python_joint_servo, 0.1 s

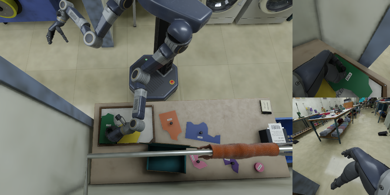R joints 6 62 85 89 -6 -99 -33, 499 -463 101, 44 55 -71, 78 -62 0, 96, tips 15 -12 123, 21 106 124, 4 106 125, -13 107 122, -28 104 102. L joints -12 50 60 64 10 -77 -20, 658 223 39, 12 -66 -74, -98 -18 0, 5, tips 15 -30 124, 16 -56 126, 6 -44 64, -10 -43 57, -22 -41 52. Torso joints 472. Base. Camera 592 498 1133, -22 -22 -95, -71 70 0
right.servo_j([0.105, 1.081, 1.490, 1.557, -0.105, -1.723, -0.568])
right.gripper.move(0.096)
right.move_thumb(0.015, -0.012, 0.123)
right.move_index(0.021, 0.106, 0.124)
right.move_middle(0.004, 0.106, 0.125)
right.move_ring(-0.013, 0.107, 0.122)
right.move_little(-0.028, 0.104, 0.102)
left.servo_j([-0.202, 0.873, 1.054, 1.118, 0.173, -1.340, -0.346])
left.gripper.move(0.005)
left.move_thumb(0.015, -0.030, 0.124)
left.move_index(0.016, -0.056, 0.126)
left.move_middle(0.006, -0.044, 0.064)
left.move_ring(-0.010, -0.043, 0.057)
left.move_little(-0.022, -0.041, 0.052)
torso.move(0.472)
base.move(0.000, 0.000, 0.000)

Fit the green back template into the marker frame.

left.servo_j([-0.233, 0.848, 1.074, 1.156, 0.195, -1.304, -0.340])
left.gripper.move(0.000)
left.move_thumb(0.016, -0.037, 0.122)
left.move_index(0.017, -0.049, 0.124)
left.move_little(-0.021, -0.041, 0.052)
